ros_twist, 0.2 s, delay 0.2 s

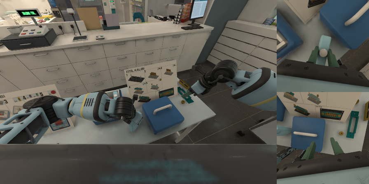R 454 -282 219, 28 24 -93, 65 -76 0, 50. L 352 18 111, 26 -19 -95, -58 -82 1, 30. Base. Head 0 47. Camera 93 0 620, 68 0 -73, 0 -100 0

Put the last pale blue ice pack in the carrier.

right_twist: {linear: {x: 0.000, y: 0.000, z: 0.000}, angular: {x: 0.00, y: 0.00, z: 0.00}}
right_gripper: {position: 0.050}
left_twist: {linear: {x: 0.000, y: 0.000, z: 0.164}, angular: {x: 0.00, y: 0.01, z: -0.06}}
left_gripper: {position: 0.019}
cmd_vel: {linear: {x: 0.000, y: 0.000}, angular: {z: 0.00}}
head: {pan: 0.00, tilt: 0.00}
